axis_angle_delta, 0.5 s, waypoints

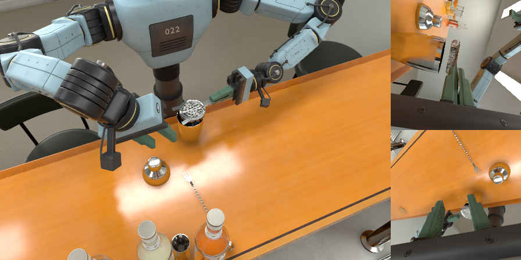R 525 -169 1324, -1 46 -89, -30 -85 -43, 38. L 328 48 1139, 17 -99 0, 1 0 100, 1. Camera 863 -238 1841, -53 22 -82, 38 93 1

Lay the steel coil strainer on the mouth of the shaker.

right position: 0.0 0.0 0.0
left position: -0.1 -0.2 -0.2; rotation: 0.01 -0.94 -0.33 0.2; gripper: 0.0
